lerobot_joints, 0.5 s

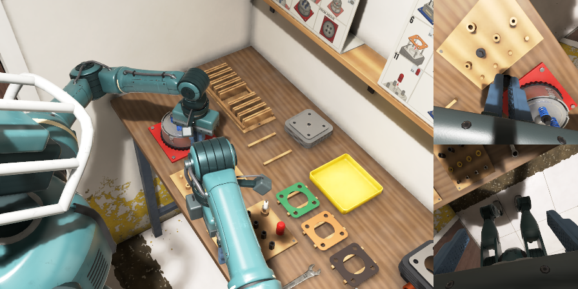R joints 112 25 -81 109 -65 100 -93, 349 -49 288, 0 0 -100, 0 -100 0, 110. L joints 56 62 -49 110 79 -104 89, 422 319 113, 0 0 -100, -74 68 0, 9. Torso joints 402. Base. Camera 214 -482 1047, 21 63 -75, 95 -32 0
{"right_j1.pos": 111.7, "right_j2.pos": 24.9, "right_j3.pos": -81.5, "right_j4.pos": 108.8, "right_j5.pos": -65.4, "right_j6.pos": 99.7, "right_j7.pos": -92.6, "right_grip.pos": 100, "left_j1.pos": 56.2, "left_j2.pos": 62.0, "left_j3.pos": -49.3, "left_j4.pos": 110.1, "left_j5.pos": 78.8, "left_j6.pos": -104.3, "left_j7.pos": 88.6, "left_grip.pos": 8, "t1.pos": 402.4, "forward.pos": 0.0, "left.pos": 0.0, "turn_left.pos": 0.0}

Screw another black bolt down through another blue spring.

{"right_j1.pos": 111.7, "right_j2.pos": 24.9, "right_j3.pos": -81.4, "right_j4.pos": 108.7, "right_j5.pos": -65.4, "right_j6.pos": 99.7, "right_j7.pos": -92.6, "right_grip.pos": 100, "left_j1.pos": 54.1, "left_j2.pos": 67.7, "left_j3.pos": -43.8, "left_j4.pos": 102.3, "left_j5.pos": 79.8, "left_j6.pos": -104.3, "left_j7.pos": 124.2, "left_grip.pos": 0, "t1.pos": 402.5, "forward.pos": 0.0, "left.pos": 0.0, "turn_left.pos": 0.0}
